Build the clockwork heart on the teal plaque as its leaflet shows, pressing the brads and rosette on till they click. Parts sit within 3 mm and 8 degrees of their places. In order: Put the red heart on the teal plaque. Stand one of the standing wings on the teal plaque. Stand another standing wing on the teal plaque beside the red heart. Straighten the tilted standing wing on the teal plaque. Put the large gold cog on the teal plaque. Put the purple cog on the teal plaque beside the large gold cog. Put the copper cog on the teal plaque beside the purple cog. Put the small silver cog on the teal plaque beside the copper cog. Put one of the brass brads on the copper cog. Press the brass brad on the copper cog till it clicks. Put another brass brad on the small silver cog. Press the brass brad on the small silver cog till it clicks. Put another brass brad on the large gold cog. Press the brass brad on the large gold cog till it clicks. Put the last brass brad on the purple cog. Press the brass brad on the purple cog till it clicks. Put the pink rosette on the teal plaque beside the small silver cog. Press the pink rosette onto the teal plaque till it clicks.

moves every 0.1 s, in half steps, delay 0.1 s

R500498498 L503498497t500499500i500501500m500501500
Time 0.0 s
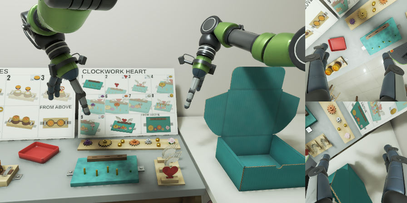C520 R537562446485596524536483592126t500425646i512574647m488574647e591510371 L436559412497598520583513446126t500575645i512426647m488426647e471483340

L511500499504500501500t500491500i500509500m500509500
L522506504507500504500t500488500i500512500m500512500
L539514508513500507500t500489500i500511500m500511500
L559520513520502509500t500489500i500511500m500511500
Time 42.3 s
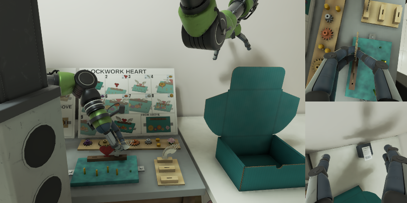C520 R588528505535581548593463494126t500425646i512574647m488574647e534504414 L474599416546587514518507402000t500507645i512492646m488493646e371527385

L494498499
L498496500
L501496502
L501498502
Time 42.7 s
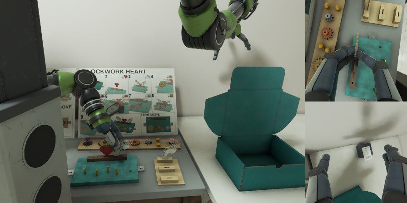C520 R588528505535581548593463494126t500425646i512574647m488574647e534504414 L473598416546587514518507402000t500507645i512492646m488493646e371527385

L500502500
L498504500
L499504498
hold
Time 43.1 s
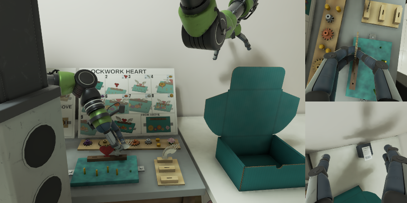C520 R588528506535581548593463494126t500425646i512574647m488574647e534504414 L474599417546587514518507402000t500507645i512492646m488493646e372527385

hold
L496504499
L498500500
L500500498
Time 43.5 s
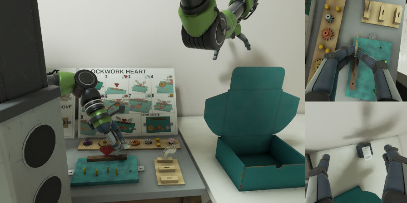C520 R588528505535581548593463494126t500425646i512574647m488574647e534504414 L474599417547587515518507402000t500507645i512492646m488493646e372527385

hold
L499498496
L499498496
L501496496
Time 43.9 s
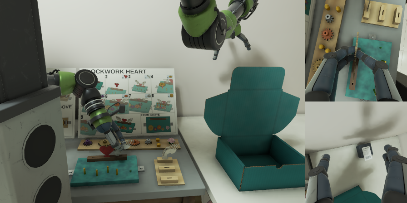C520 R588528506535581548593463494126t500425646i512574647m488574647e534504414 L474598416546587514518507402000t500507645i512492646m488493646e372527385

L501496496
L499496496
L499500496
L499502498
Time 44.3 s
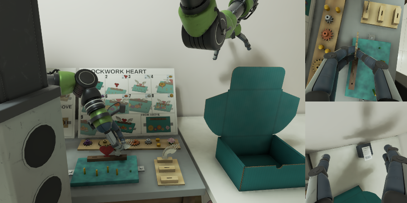C520 R588528505535581548593463494126t500425646i512574647m488574647e534504414 L474598416546587514518507402000t500507645i512492646m488493646e372527385

L499504498
L498504500
L498504500
L496506499
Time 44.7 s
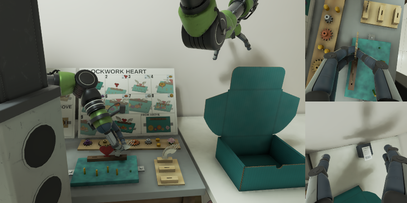C520 R588528505535581548593463494126t500425646i512574647m488574647e534504414 L474599416547587514518507402000t500507645i512492646m488493646e372527385

L496504499
hold
L492500498
L490500498
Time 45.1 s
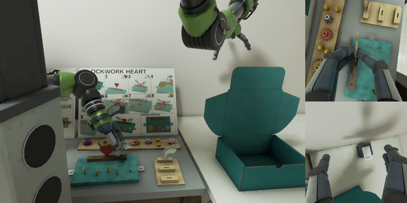C520 R588528505535581548593463494126t500425646i512574647m488574647e534504414 L474599416547587515518507402000t500507645i512492646m488493646e372527385

L490498498
L492498498
L494498500
hold
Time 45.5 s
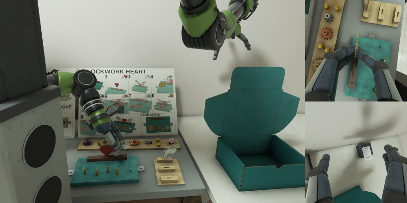C520 R588528506535581548593463494126t500425646i512574647m488574647e534504414 L473598416546587514518507402000t500507645i512492646m488493646e371527385

L498496501
hold
L500500500
hold
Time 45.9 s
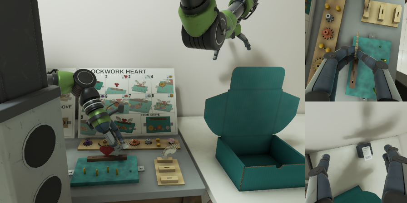C520 R588528506535581548593463494126t500425646i512574647m488574647e534504414 L473598416546587514518507402000t500507645i512492646m488493646e371527384

L498504500t500485493i500515493m500516492
L498504500
L498506500
hold
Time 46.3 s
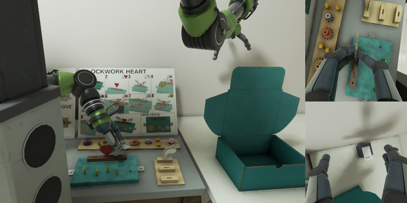C520 R588528505535581548593463494126t500425646i512574647m488574647e534504414 L473599416547587514518507402000t500507645i512492646m488493646e371527384

L497506497
hold
L497504497
hold
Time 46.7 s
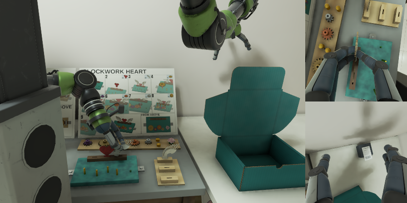C520 R588528505535581548593463494126t500425646i512574647m488574647e534504414 L473599416547587515518507402000t500507645i512492646m488493646e371527385

hold
L497502497
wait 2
L497504497
hold
L494500499
L496500501
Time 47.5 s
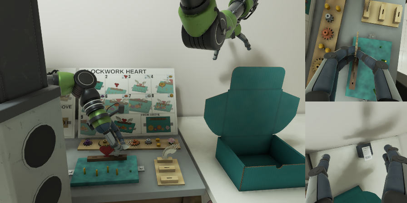C520 R588528505535581548593463494126t500425646i512574647m488574647e534504414 L473599416547587515518507402000t500507645i512492646m488493646e371527385

hold
L500498500
L500498500
L500498502502500500500
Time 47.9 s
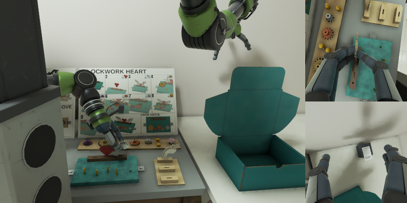C520 R588528505535581548593463494126t500425646i512574647m488574647e534504414 L473599417546587514518507402000t500507645i512492646m488493646e371527384

L503496503
L504496501
hold
L500500498
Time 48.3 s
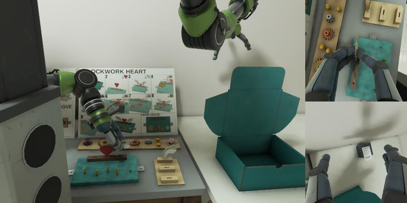C520 R588528505535581548593463494126t500425646i512574647m488574647e534504414 L474598417546587515518507402000t500507645i512492646m488493646e372527385

L498504500
hold
L498504500
L499506498
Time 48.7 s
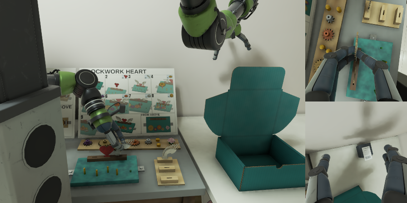C520 R588528505535581548593463494126t500425646i512574647m488574647e534504414 L474599417546587515518508402000t500507645i512492646m488493646e372527385

L497504497
hold
L497500497
hold
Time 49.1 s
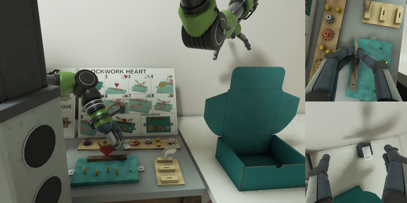C520 R588528505535581548593463494126t500425646i512574647m488574647e534504414 L474599417546587515518508402000t500507645i512492646m488493646e372527385

L499500496
L500498494
hold
L499496496
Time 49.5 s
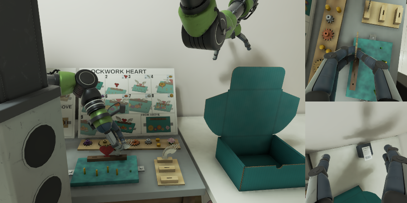C520 R588528506535581548593463494126t500425646i512574647m488574647e534504414 L474599417546587515518508402000t500507645i512492646m488493646e372527385

L501496496
L501496496
L499500496
hold
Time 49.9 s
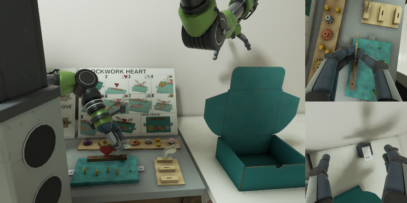C520 R588528505535581548593463494126t500425646i512574647m488574647e534504414 L474598416546587515518508402000t500507645i512492646m488493646e372527385

L499502498
hold
hold
hold
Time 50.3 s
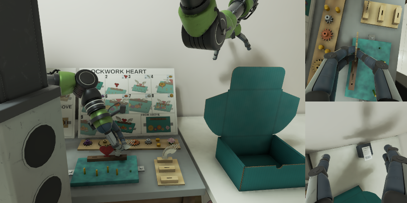C520 R588528505535581548593463494126t500425646i512574647m488574647e534504414 L475598416546587515518508402000t500507645i512492646m488493646e372527385

L498496500
L498492500
L498490500
L497488497
L497488497
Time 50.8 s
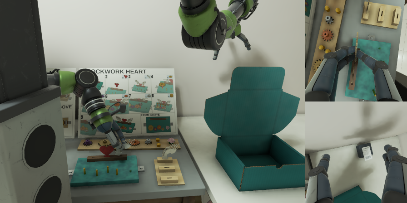C520 R588528505535581548593463494126t500425646i512574647m488574647e534504414 L475597416546587515518508402000t500507645i512492646m488493646e371527385

L497488497
hold
hold
L498498500
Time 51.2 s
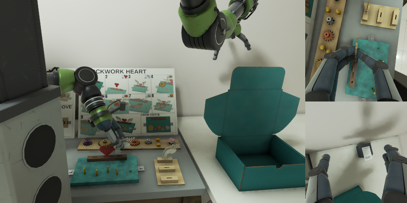C520 R588528505535581548593463494126t500425646i512574647m488574647e534504414 L474596416546587515518508402000t500507645i512492646m488493646e371527385

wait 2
L498500500500502500500
L496502499500504500500
L496504499500506498500
L496508499
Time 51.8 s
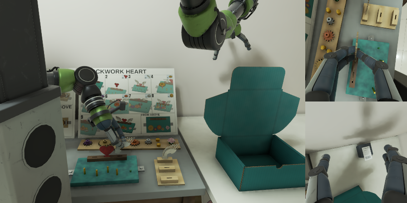C520 R588528505535581548593463494126t500425646i512574647m488574647e534504414 L474596416546587515517508402000t500507645i512492646m488493646e371527385

L498510500
L498514500500500500500
L499514498
L499514498
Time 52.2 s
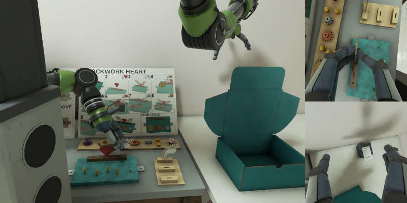C520 R588528505535581548593463494126t500425646i512574647m488574647e534504414 L474597416547587514515508401000t500507645i512492646m488493646e372527385

L499510498
hold
hold
hold
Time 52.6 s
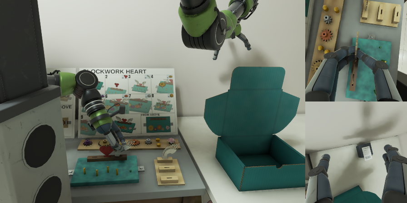C520 R588528505535581548593463494126t500425646i512574647m488574647e534504414 L474599416547587514515508401000t500507645i512492646m488493646e372527385

L496504499
hold
L497502497i500516492m500514493
L499500498
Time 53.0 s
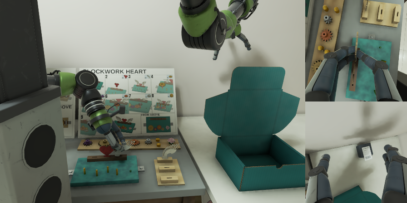C520 R588528505535581548593463494126t500425646i512574647m488574647e534504414 L474599416547587514515508401000t500507645i512492646m488493646e372527385

L497500497
L495498497
hold
L496498499
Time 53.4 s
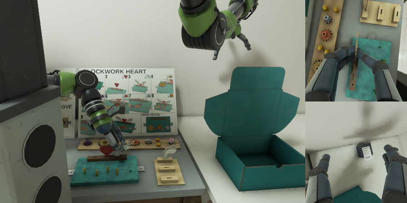C520 R588528506535581548593463494126t500425646i512574647m488574647e534504414 L474599416547587514515508401000t500507645i512493646m488493646e372527385

L500496502
hold
L500500502
hold
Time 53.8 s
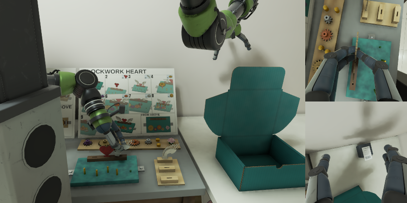C520 R588528505535581548593463494126t500425646i512574647m488574647e534504414 L474599416547587514515507401000t500507645i512493646m488493646e372527385

L498504500
L498504500
L498506500
hold
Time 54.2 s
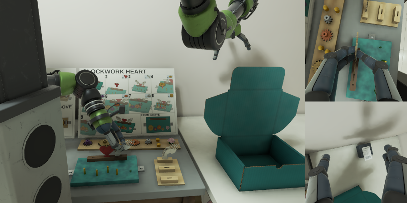C520 R588528505535581548593463494126t500425646i512574647m488574647e534504414 L474599416547587514515507401000t500507645i512493646m488493646e372527385

L497504497
L499502498
L499500498
hold
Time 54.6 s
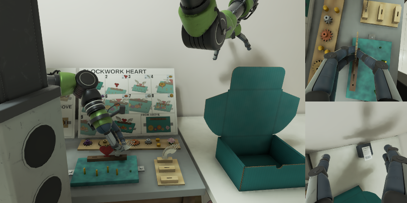C520 R588528505535581548593463494126t500425646i512574647m488574647e534504414 L474599416547587514515507401000t500507645i512493646m488493646e372527385

L499498498
L501496496
hold
L501496494
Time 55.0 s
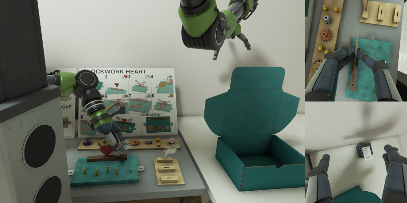C520 R588528506535581548593463494126t500425646i512574647m488574647e534504414 L474599416547587514515507401000t500507645i512493646m488493646e372527385

hold
hold
L499502498
hold
